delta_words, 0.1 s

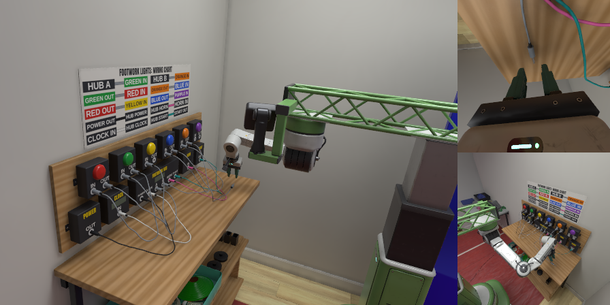R 81 668 1548, 10 91 40, -97 0 25, 33. Base. Camera 753, 3 33 94, 100 -9 0

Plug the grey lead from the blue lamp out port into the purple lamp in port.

R left 1 down 3 away 2 tipaway 0 B500500500
